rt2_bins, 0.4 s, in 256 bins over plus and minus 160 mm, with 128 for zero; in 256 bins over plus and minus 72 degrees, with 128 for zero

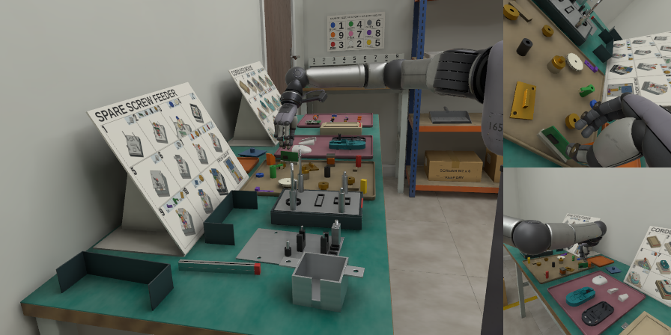R 321 -514 65, 0 0 -100, 82 57 0, 17, tips 13 25 105, 20 54 105, 5 54 105, -9 34 56. Base. Camera 880 512 369, -37 -88 -30, -91 41 -6

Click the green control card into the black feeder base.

0 128 128 116 128 128 128 203 128 128 128 128 128 128 128 128 128 128 128 128 128 128 128
